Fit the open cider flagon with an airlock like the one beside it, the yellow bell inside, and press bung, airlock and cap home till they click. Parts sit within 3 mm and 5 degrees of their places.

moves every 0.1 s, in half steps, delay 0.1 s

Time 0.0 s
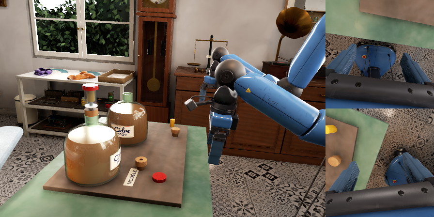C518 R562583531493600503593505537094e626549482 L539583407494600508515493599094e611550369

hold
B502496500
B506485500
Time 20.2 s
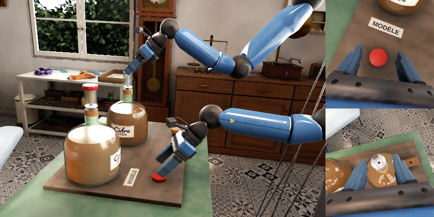C518 R470541497434574514521500598054e579532497 L502606422436576496495500600071e616553400

R584532542499510498500
R577556549499510498500
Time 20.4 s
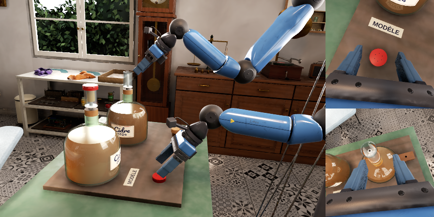C518 R479543500435574515523500597053e585537498 L502606421436576496495500600071e616553400

R568570554499510498500
R562572555499510498500
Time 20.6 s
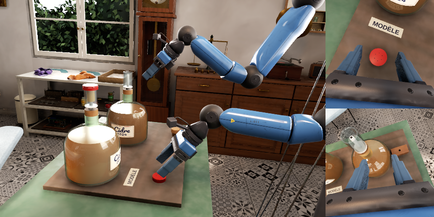C518 R488550506436575518527501596049e594542500 L502605422436576496495500600071e616553400

R559576554499510498500
R557576555502510499500
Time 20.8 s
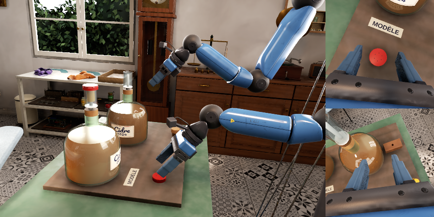C518 R494558512437575520531501595049e602546502 L502605422436576496495500600071e616553400

R555576554502510499500
R553578554499510498500
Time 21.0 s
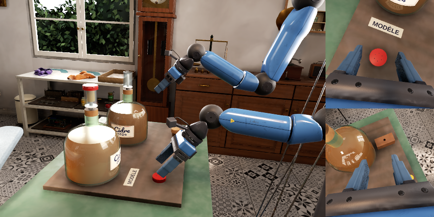C518 R500567518438575522534500594049e610549504 L502606422436576496495500600071e616553400

R552582553499510498500
R549584552499510498500
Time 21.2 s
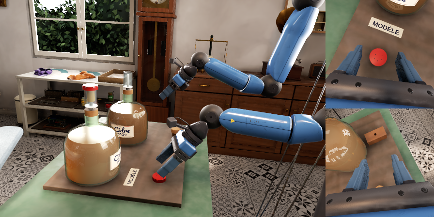C518 R506576524439576524538501593049e617551505 L502605422436576496495500600071e616553400

R546582549499510498500
R541580543502508499500
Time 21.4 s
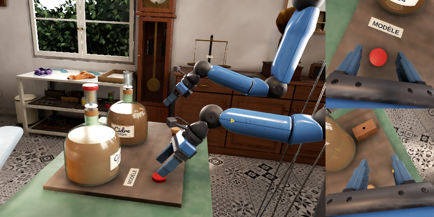C518 R512585530441576526541501591049e624553505 L502605422436576496495500600071e616553400

R533566533502506499500
R524548522500504500500
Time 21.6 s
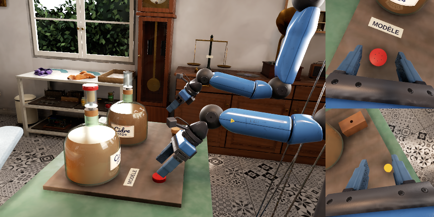C518 R516594535442576528544500590049e628553505 L502605422436576496495500600071e616553400

R511526510
hold
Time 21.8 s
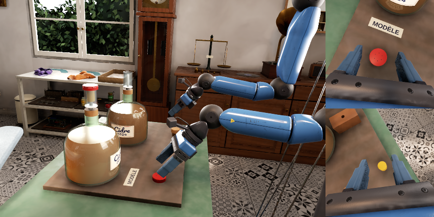C518 R518599537442576529545500589049e630553505 L502605422436576496495500600071e616553400

hold
hold
hold
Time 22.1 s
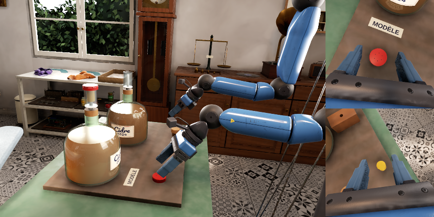C518 R518599537442576529545500589049e631553505 L502606422436576496495500600071e616553400

hold
R500498500
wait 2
R495514503
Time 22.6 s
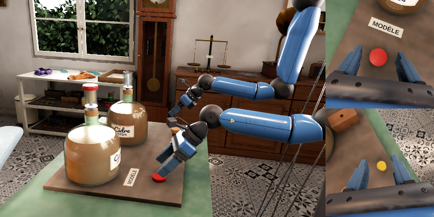C518 R518599537442576529545500589049e631553505 L502605422436576496495500600071e616553400

R489528505500502500500
R491532504
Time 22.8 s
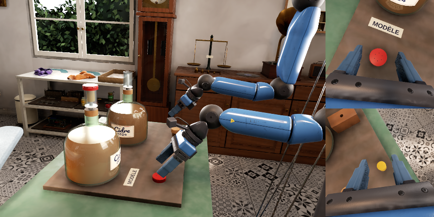C518 R518600537442576529545500589049e630553505 L502605422436576496495500600071e616553400

R496528502
R500516500
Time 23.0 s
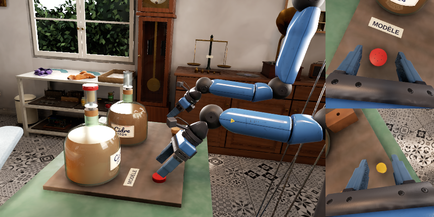C518 R516603537442576529546500589049e629553506 L502605422436576496495500600071e616553400

hold
hold
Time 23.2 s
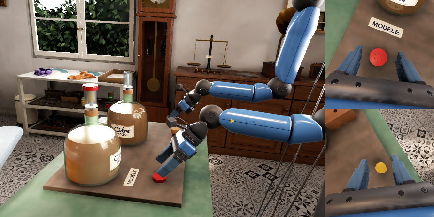C518 R516606537442576529546500589049e628553506 L502606422436576496495500600071e616553400

R500500500500500500470
hold
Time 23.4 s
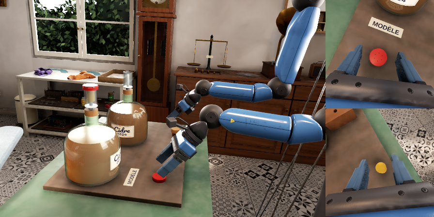C518 R516605537442576529546500589049e628553506 L502605422436576496495500600071e616553400

hold
hold
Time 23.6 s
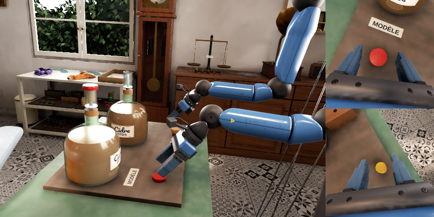C518 R516606537442576529546500589049e628553506 L502605422436576496495500600071e616553400

hold
hold
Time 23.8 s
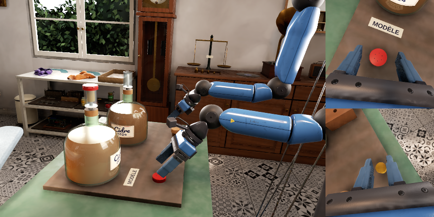C518 R516606537442576529546500589023e628553506 L502606422436576496495500600071e616553400

R502496499
R499478498
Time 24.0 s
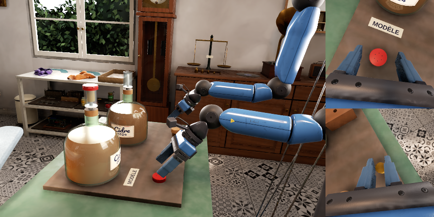C518 R516606537442576529546500589022e628553506 L502606422436576496495500600071e616553400

R497456495
R487434482500498500500
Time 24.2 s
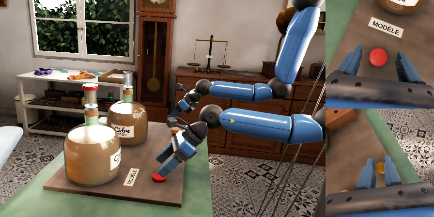C518 R516604537443576529546500589022e628553506 L502606422436576496495500600071e616553400

R478420468500496500500
R472414460500496500500
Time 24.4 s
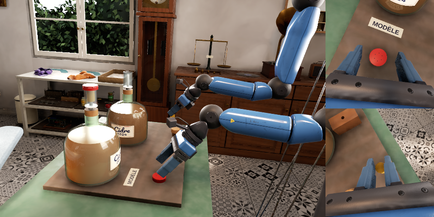C518 R515597535442576529545500589022e628553506 L502605422436576496495500600071e616553400

R468416456499494498500
R465418450499494498500
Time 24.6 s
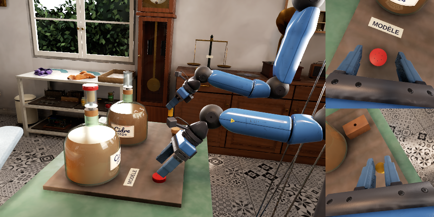C518 R512587531442576528544500590022e625553506 L502605422436576496495500600071e616553400

R464420448500494500500
R462420449500494500500
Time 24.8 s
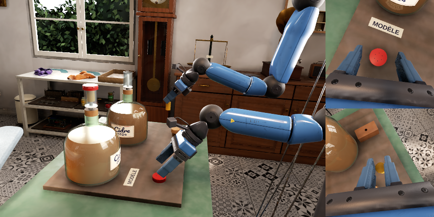C518 R508578526442577526542500591022e620552505 L502606422436576496495500600071e616553400

R462422449500494500500
R462422449500494500500
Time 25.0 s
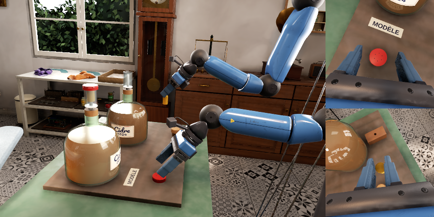C518 R504569520441577525540500592022e614550504 L502606422436576496495500600071e616553400

R461422448500494500500
R460422448500494500500
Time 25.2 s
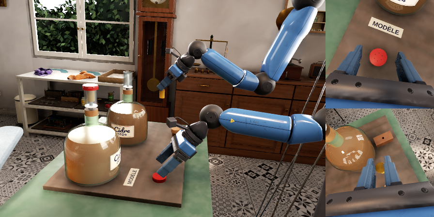C518 R500560514440577524537500593022e607548503 L502605422436576496495500600071e616553400

R460424448500494500500
R458424449500494500500
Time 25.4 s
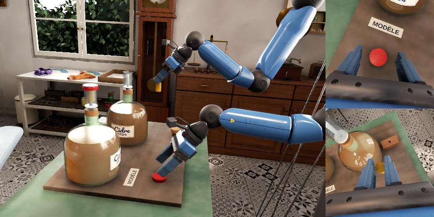C518 R495551508440577523535500594022e600545501 L502605422436576496495500600071e616553400

R454424451500494500500
R450428455500494500500
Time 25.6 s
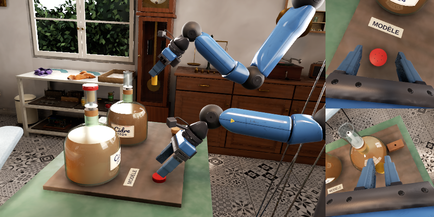C518 R491543503439577521533500594022e593541498 L502606422436576496495500600071e616553400

R448434461
R456448472498496501500
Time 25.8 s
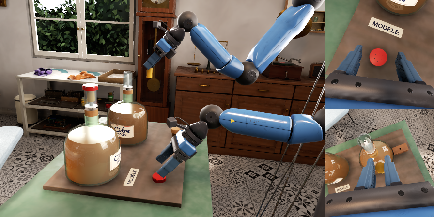C518 R485535497439577520531500595022e585536496 L502605422436576496495500600071e616553400

R467466483
R483482493
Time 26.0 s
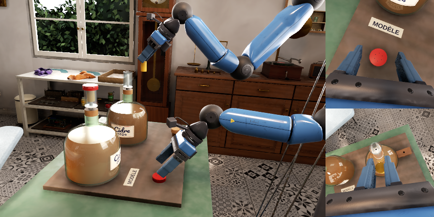C518 R480529494439577519530500595022e579531494 L502606421436576496495500600071e616553400

R495494498
hold
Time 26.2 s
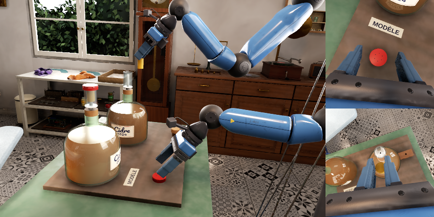C518 R477527493439577519529500596022e577529493 L502606421436576496495500600071e616553400

hold
hold
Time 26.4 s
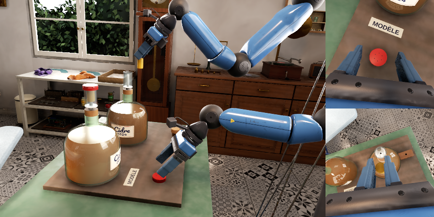C518 R477527493439577519529500596022e577529493 L502605422436576496495500600071e616553400

hold
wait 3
R476502509502500499500
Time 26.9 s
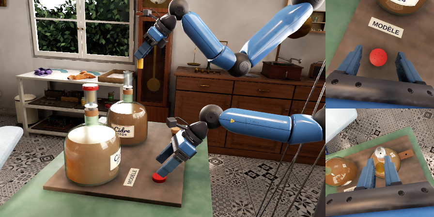C518 R477527493438577519529500596022e577529493 L502606422436576496495500600071e616553400

R450504515
R448504516
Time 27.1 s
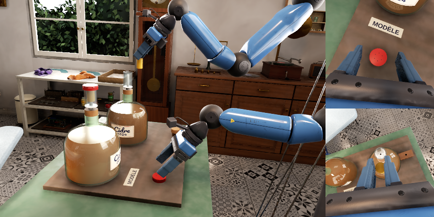C518 R475527494439577519529500596022e575528494 L502605422436576496495500600071e616553400

R457506512
R473510509
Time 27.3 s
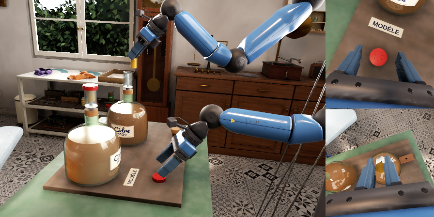C518 R469528496439577519529499596022e572525494 L502605422436576496495500600071e616553400

R487514504
R496518502
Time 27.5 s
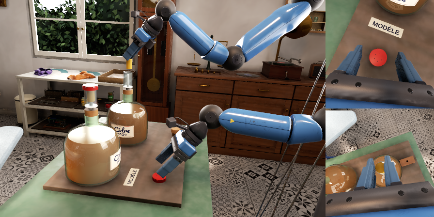C518 R465529497439577519529500596022e570523495 L502606422436576496495500600071e616553400

R500520500
R502526499
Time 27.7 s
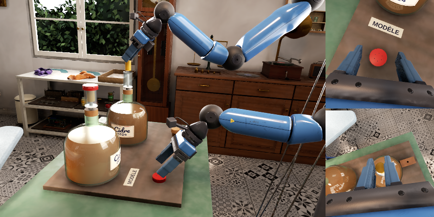C518 R465531497439577519529500596022e571523495 L502606422436576496495500600071e616553400

R500530500
R500530500
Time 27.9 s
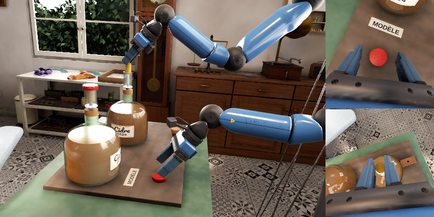C518 R465534497439577519529500596022e572524495 L502605422436576496495500600071e616553400

R500524500
R502514499
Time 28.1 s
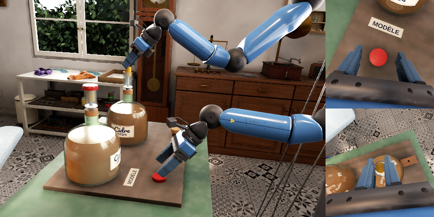C518 R465537497439577519529500596022e573526495 L502606422436576496495500600071e616553400

R502510499500500500513
hold
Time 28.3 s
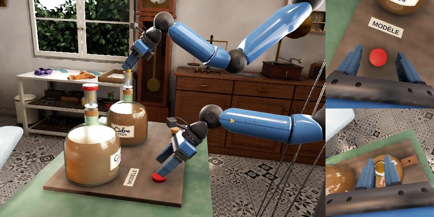C518 R465539497439577519529500596022e573526495 L502606422436576496495500600071e616553400

hold
hold
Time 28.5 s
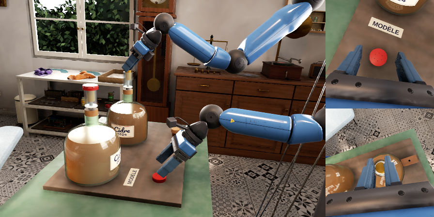C518 R465540497439577519529500596022e574526495 L502605422436576496495500600071e616553400

hold
hold
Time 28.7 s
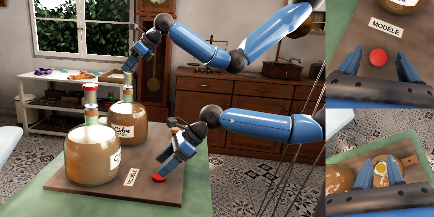C518 R465540497439577519529500596035e574526495 L502606422436576496495500600071e616553400

hold
hold
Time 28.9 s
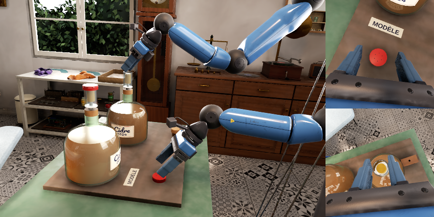C518 R465540497439577519529500596035e574526495 L502606422436576496495500600071e616553400

hold
R510480497 L494516501
R521460501 L489530501
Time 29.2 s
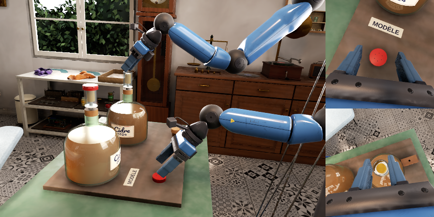C518 R465539497439577519529500596035e574526495 L502606422436576496495500600071e616553400

R525450528500506500500 L491534500
R521448561500512500540 L496530500502500499460
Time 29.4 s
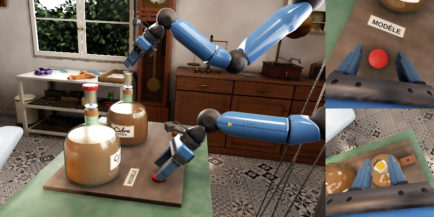C518 R468534497439577519530500595035e574526495 L501610422436576496495500600071e614553400

R514454584500514500540 L500516500502500499460
R508466596500516500540 L503504501500500500460
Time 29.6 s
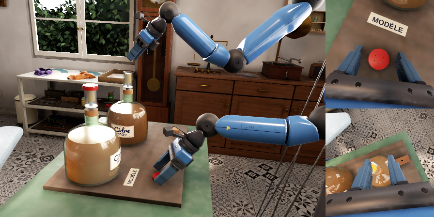C518 R470528505440576523535500594035e573526497 L500613421436577497495499600070e613553401

R505472602500518500540 L501500502500500500460
R502476601500518500528 L500498500500500500460
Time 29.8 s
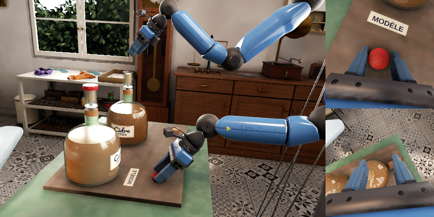C518 R470525516441577526541500591059e572525501 L501613422436577497495500600044e613553401

R500480598500516500500 L500498500500500500490
R500482591500514500500 L500500500500500500490
